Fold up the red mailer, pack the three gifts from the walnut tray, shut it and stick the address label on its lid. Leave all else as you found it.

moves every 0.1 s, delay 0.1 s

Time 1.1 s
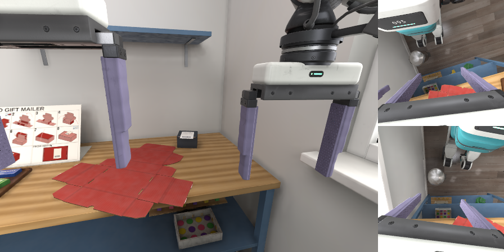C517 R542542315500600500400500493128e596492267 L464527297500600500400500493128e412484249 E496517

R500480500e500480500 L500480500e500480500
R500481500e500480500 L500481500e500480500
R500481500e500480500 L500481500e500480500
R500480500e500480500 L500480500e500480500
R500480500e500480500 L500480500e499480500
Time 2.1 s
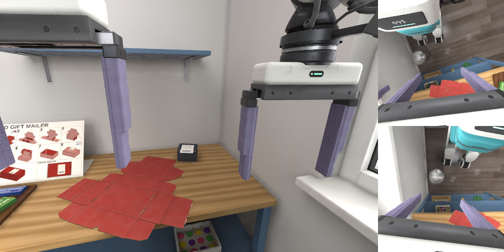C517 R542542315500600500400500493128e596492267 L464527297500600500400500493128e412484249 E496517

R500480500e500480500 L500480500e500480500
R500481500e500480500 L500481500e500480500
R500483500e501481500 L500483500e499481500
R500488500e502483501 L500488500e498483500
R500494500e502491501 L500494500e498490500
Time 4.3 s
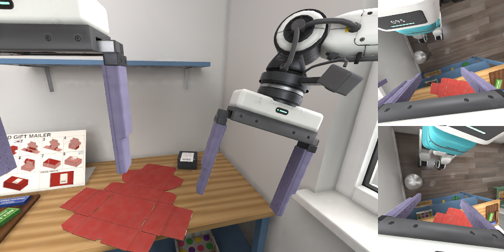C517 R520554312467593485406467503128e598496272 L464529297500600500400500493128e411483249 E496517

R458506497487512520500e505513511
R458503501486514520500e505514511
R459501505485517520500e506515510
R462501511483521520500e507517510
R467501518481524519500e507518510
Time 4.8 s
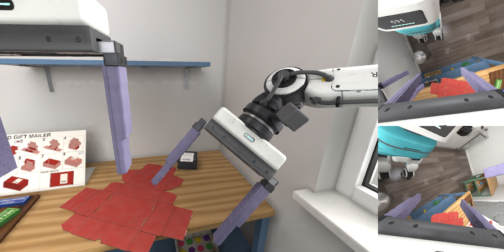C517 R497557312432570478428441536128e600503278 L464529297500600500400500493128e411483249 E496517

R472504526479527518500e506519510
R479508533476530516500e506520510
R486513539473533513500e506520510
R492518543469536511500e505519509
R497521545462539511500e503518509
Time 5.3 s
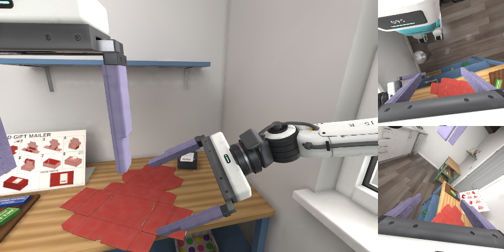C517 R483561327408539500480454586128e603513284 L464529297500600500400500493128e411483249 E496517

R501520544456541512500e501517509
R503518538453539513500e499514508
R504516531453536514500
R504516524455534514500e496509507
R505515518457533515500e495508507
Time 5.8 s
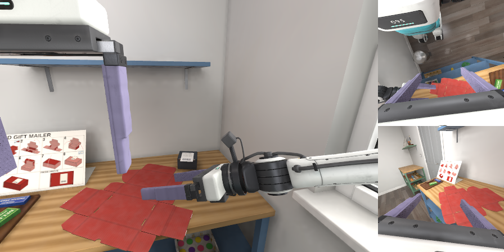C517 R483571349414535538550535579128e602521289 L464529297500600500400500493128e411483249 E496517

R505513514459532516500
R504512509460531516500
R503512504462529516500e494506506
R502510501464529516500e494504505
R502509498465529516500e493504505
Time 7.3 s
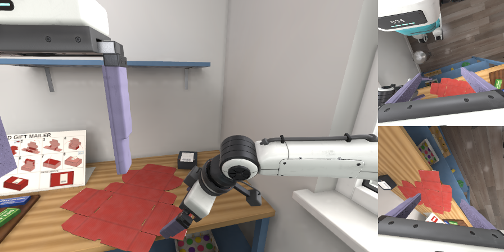C517 R496591346460583539449516416128e594528296 L464529297500600500400500493128e411484249 E496517

R548499496480532495500
R545496494483529494500
R541493491485525494500
R536492489486522495500
R531491489488520495500
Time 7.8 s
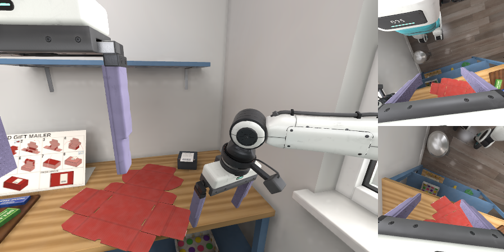C517 R521590343487597522410497457128e597524294 L464529297500600500400500493128e411484249 E496517

R526491488489517495500
R521492488491514496500
R516492490492511497500
R512493492494508498500
R509495494496506498500
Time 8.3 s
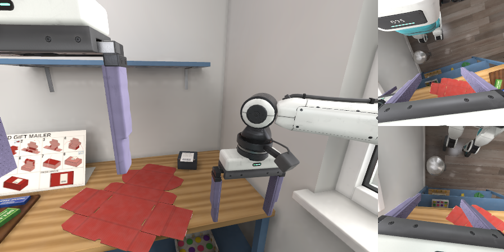C517 R534585337498600504401499487128e598521292 L464529297500600500400500493128e411484249 E496517

R506497496497504499500
hold
R501500500
hold
hold
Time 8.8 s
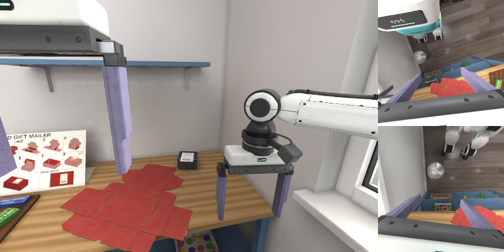C517 R537583335500600500400500493128e598521291 L464529297500600500400500493128e411484249 E496517

hold
B500500502
B500500508
B500500516
B500500525
R499500500 B500500534
B500500542
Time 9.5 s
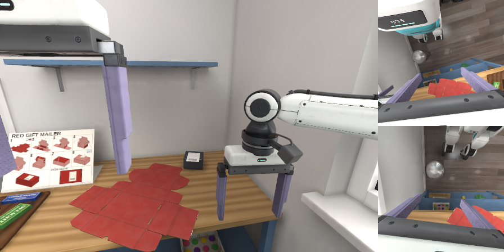C517 R537583335500600500400500493128e598521291 L464529297500600500400500493128e411483249 E496517

R499500500 B500500549
R499500500 L499500499 B500500555
B500500561
R499500500 B500500567
B500500571
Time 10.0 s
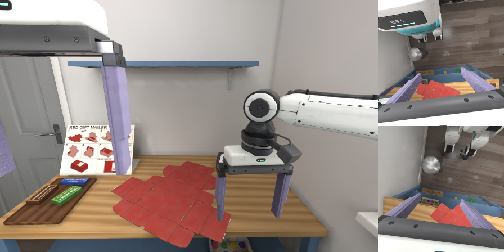C517 R537583335500600500400500493128e598521291 L464529297500600500400500493128e411484248 E496517

B500500574
B500500577
B500500580
L499500500 B500500580
R499499500 B500500580
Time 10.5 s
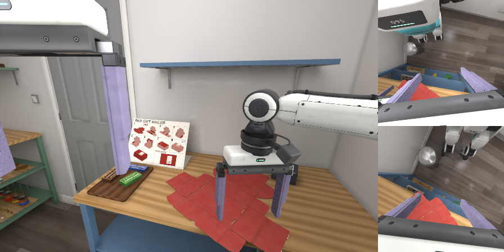C517 R537583335500600500400500493128e598521292 L464529297500600500400500493128e411484248 E496517

B500500579
B500500577
B500500573
B500500570
R501500500 L501500500 B500500565
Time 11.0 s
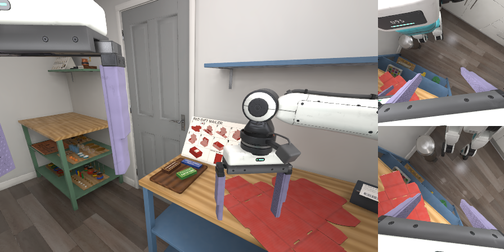C517 R537583335500600500400500493128e598521292 L464529297500600500400500493128e411484248 E496517

B500500560
B500500553
B500500547
B500500539
R501500499 B500500531
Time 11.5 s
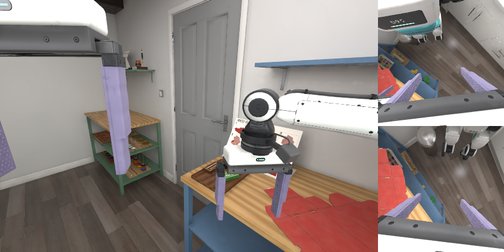C517 R537583335500600500400500493128e598521292 L464529297500600500400500493128e411484248 E496517

L501500500 B500500523
R501500500 B500500515
hold
R501500500 B503500496
B508500487
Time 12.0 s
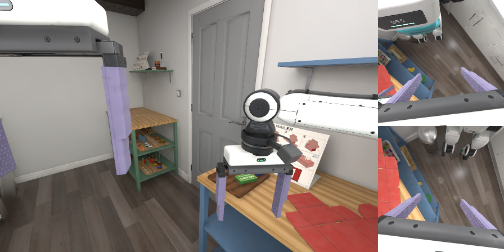C517 R537583335500600500400500493128e598521291 L464529297500600500400500493128e411484248 E496517

L501500502 B515500478
R501501502 B521499468
B527499459
B532499451
R501501500 L501500501 B536498444
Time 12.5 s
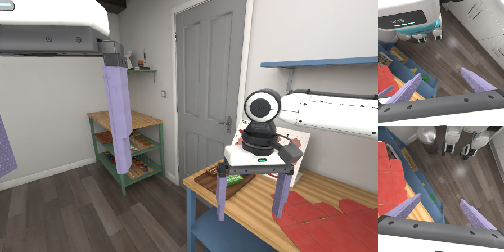C517 R537583335500600500400500493128e599521291 L464529297500600500400500493128e411484249 E496517

B540497437
R501500500500501500500 B544497432
B547497427
B548497424
L501500500 B550497422
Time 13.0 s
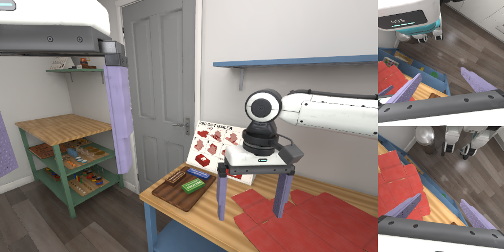C517 R538583335500600500400500494128e599521291 L464529298500600500400500493128e412484249 E496517

R501500500 B550496422
B550496422
B549496424
B547497427
B544497431
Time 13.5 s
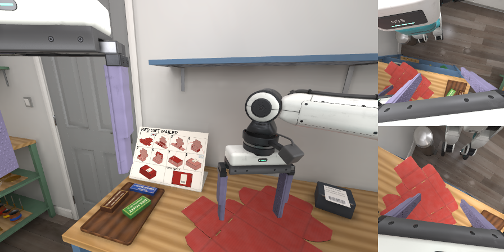C517 R538583335500600500400500494128e599521291 L465529297500600500400500493128e412483249 E496517

L500500499 B541498436
B537498442
B533498449
B527499457
B522499466
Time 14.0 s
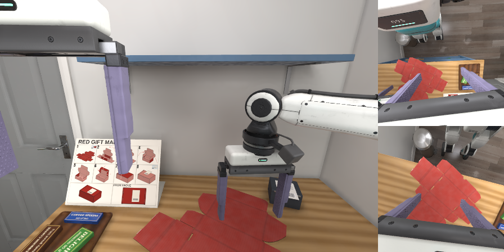C517 R538583335500600500400500494128e599521291 L464529297500600500400500493128e412483249 E496517

R499500499 B516500475
L499500499 B510500485
R498500500
L499499498
hold
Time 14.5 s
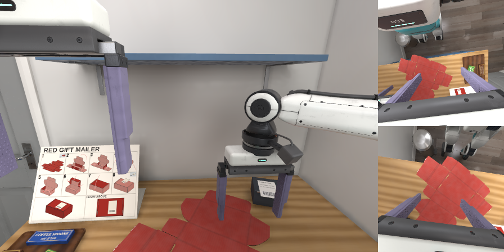C517 R537583335500600500400500494128e598521291 L464529297500600500400500493128e411484248 E496517

hold
R501500500
hold
hold
hold
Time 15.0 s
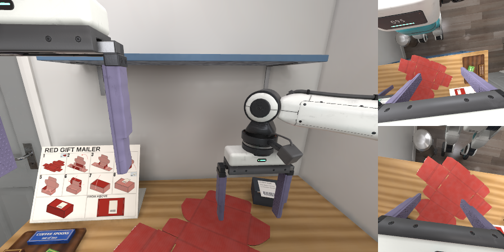C517 R537583335500600500400500494128e599521291 L464529297500600500400500493128e411484249 E496517

hold
E501509
E504532
E508562
E511586
E512591
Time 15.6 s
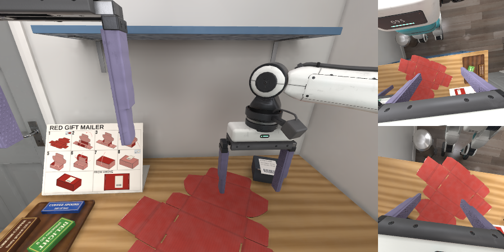C526 R539580334500600500400500496128e600518289 L466526298500600500400500495128e412480251 E498526

E510574
hold
hold
hold
hold
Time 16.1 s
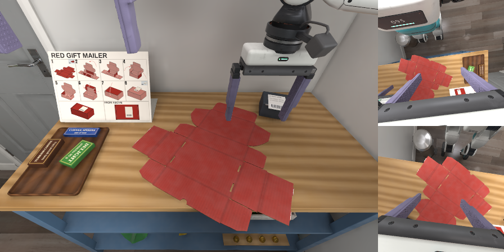C544 R544574334500600500400500500128e602512287 L468520301500600500400500500128e413474256 E500544

hold
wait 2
R500500500500500500460 L502513507501502500460e495508511
R500500500500500500460 L505526515503504499460e492513518
R500500501500500500460 L507534521503505499460e494512517
R500500500 L508538522504506499460e496510515
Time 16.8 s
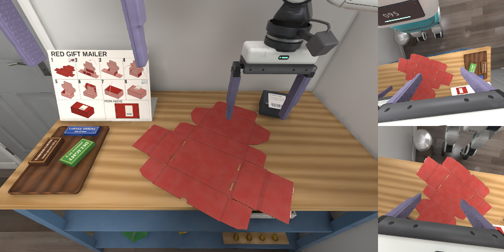C544 R544574334500600500400500500116e602512287 L470527306501600503400501504114e411477260 E500544

R500500500500500500460 L509541523504506499460e497511515
R500500500500500500460 L509543525504506498460e498512516
R500500500500500500460 L509544526505507498460e500512517
R500500500500500500460 L509543525505507499460
R500500500500500500460 L509543525505506499460
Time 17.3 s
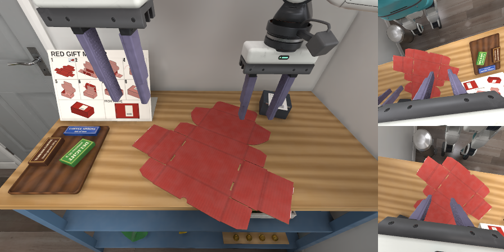C544 R544574334500600500400500500050e602512287 L475551319504599510401502516035e410483269 E500544

R500500500500500500460 L509543525505506498476
R500500500500500500460 L509543525505507498500e505515518
R499503500500501501460 L509543525505507499500e507514518
R492514499501505503466 L509543525505506499500e508517519
R485527498501509506500 L510543526505506498500e508519519
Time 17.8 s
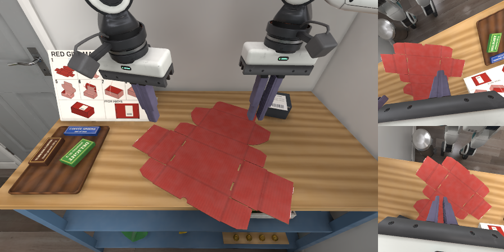C544 R543575334499600501400499502005e602512287 L480575333507598518404502529000e413492281 E500544

R479537497502512508500 L509543526505507498500e509521519
R476542496503514509500 L509542525505507499500e510522519
R475544496503515510500 L509542525505506499500e511523518
R476544497503515511500 L509542526505506498500e511524517
R476544497502514511500 L509541525505506498500e507531517
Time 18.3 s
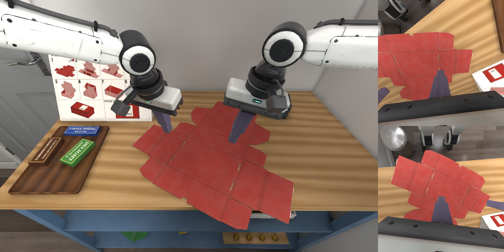C544 R531597332484598507405482526000e605520288 L485599347512596524409501541000e418504291 E500544

R476542497502514510500 L508539523504506499500e505535516
R478538497503513509500 L507535521504505499500
R482531497502511508500 L506528518504504499500
R490517498501506505500 L504515510
L501504503
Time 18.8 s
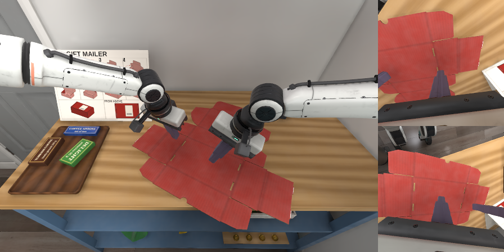C544 R520617331470594516418466546000e605532291 L489618358517594529413500550000e423520299 E500544

hold
hold
hold
hold
R500500500 L497502512
L493504526
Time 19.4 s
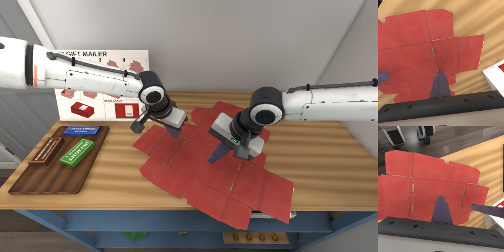C544 R519617331470594517418466546000e606532291 L489618359517594530413500550000e423521300 E500544

L491505535
R498502501 L490506541
R491510502 L489507542e517523506
R485518503 L490510539501499500500
R485523502 L493516527
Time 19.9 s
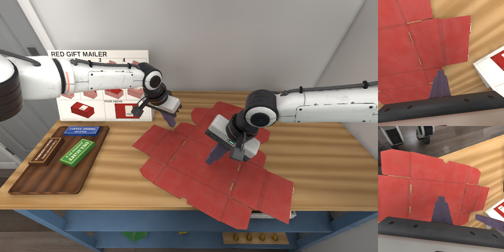C544 R517621331470594517418466546000e604533292 L484622379517594529413500549000e428533303 E500544

R488524501 L496522513
R494521496500499500500 L499520504
R498516494e497506502 L500515499
R500509496501498500500e499501501 L497508494499497501500
R500503498501495500500 L492503490497495501500
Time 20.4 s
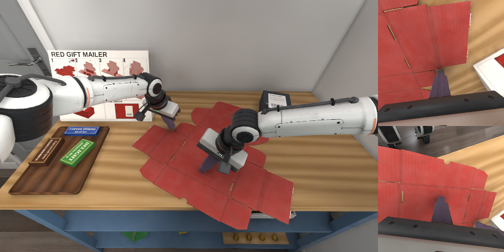C544 R512632330470594516418466545000e598540296 L482632384516594529412500548000e434543304 E500544

R500501499500493500500 L486501488496493502500
R501501500500491500500 L482501485494491503500
R501501500500490500500 L481501483493489503500
R501501500500489500500 L481502483492488503500
R500501500500488500500 L481502482491488503500
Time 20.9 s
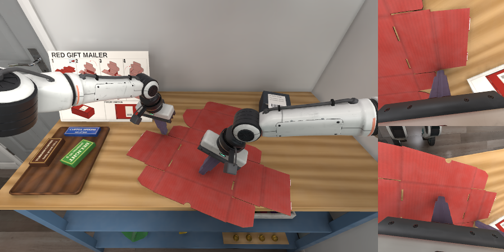C544 R513632330467594512412465532000e599541295 L474633376508597522406500533000e430540303 E500544

R500501499500487500500 L481501480491488502500
R500501499500487499500 L482501479492488502500e492492498
R500501499500488499500e498501501 L484501480492488502500e495492498
R501501500500489500500 L486501481492489501500
R501501500500491500500 L488500483493491501500
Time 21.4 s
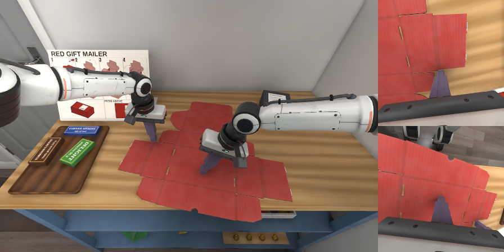C544 R513631329466594503406466510000e599541295 L464632366501600508401500510000e426536303 E500544

R500501500500493500500 L492500486494493500500
R500501500500494500500 L494501489495495500500
R500501500 L497501494497497500500
hold
hold
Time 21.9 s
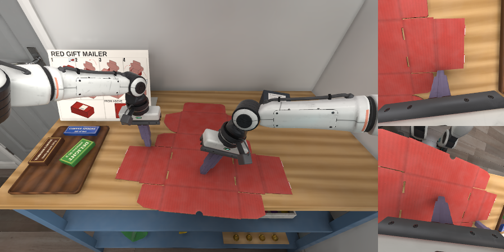C544 R513631329466594500406466500000e598542296 L461632360500600500400500499000e423535302 E500544

L504500504500505500500
L506500507500509500500
R500504499 L506503507500507500500
R499508498 L506505504500503500500
R499508499500499500500 L504505501
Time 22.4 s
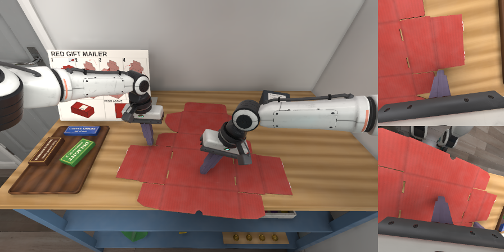C544 R513632329466594500406466500000e598542296 L462633362500600499400500509000e426537303 E500544

R500507501499498500500 L502505499500499500500
R500507503499496500500 L501505498500497499500
R500507506499496500500 L500505497500496499500
R501507508500496500500 L499505496499496500500
R502507509501496500500 L498505495499496500500
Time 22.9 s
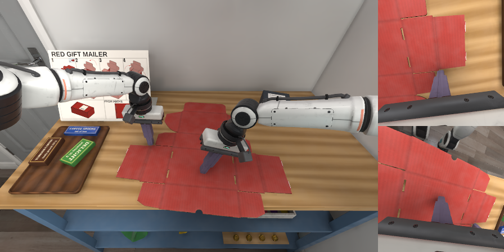C544 R513632331466594498406465496000e597543296 L463633362500600501400500504000e426537303 E500544

R502507508501496500500 L498505495499497500500
R501507507501497499500 L498505495499498500500
L499505496498498500500
L499505496
R500507503
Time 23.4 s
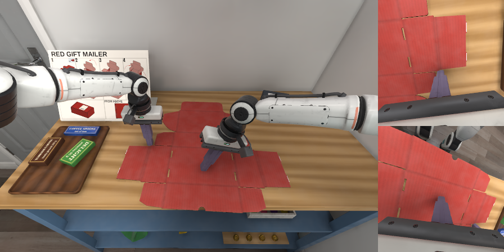C544 R513632332466594496406466491000e596544297 L462633362500600501400500500000e425536303 E500544

hold
R500505503
R501494503
R505484505e503488499 Le500501500
R519483511500502497500
R535489517500503493500
R543496521500503492500
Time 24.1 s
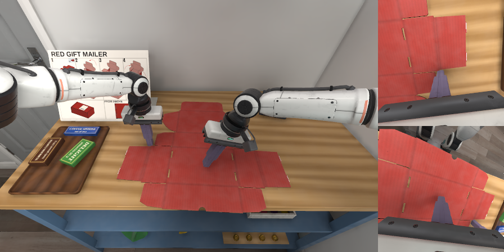C544 R517627335468595497406468492000e598541296 L462633361500600501400500500000e425537302 E500544

R546498522500504491500
R546499522500504491500e505494497
R546500522501504491500e503492498
R546500522501504491500
R546499522500504491500
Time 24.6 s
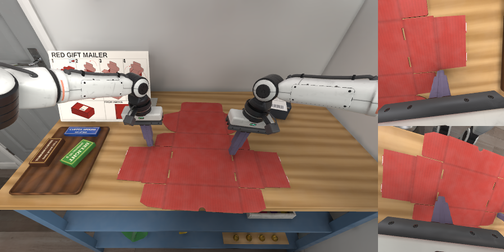C544 R542626347484599499401484499000e601538294 L462633361500600501400500500000e425537302 E500544

R546499522500504491500
R543502519500504491500
R530511513500503493500
R515520508e493507504
R505522503
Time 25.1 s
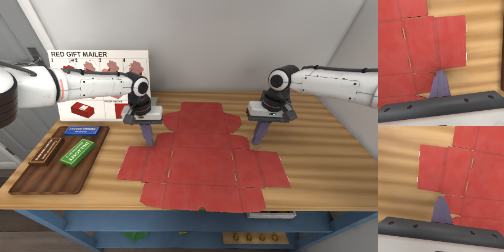C544 R565627357499600499400499506000e601538294 L462633361500600501400500500000e425536302 E500544

R500517500501500499500
R496510497 L499505495
R494506495500499500500 L500505493499501500500
R491506492499498501500 L501505491
R489506489499498501500 L501506490499501500500
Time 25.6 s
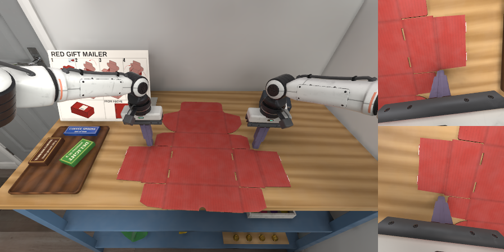C544 R567633358501600501400501506000e599540295 L462633361500600501400500501000e424536302 E500544

R490508490499498501500 L501508490499501500500
R493509492498498501500 L501509490498501500500e496508500
R495510494 L501510491
L501510494
hold
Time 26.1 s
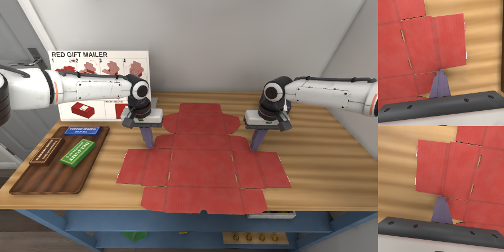C544 R565633356501600501400501503000e600540295 L462633359500600501400500502000e422537302 E500544

hold
R498505499 L500500499
R500501503 L501489501
R502501510 L511480498500500497500
R503503514 L524479489500500494500
R503503511501500500500 L534489480499500492500e495489497
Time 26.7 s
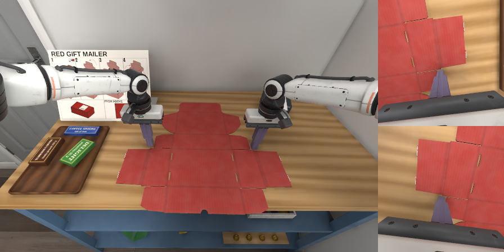C544 R565633357500600499400500502000e598541295 L464628358502600500400502502000e421534301 E500544

L542498476499500490500
L545502474499500489500
L545501474500500488500
L545501474500500488500e499502500
L543503475499500489500e502504501
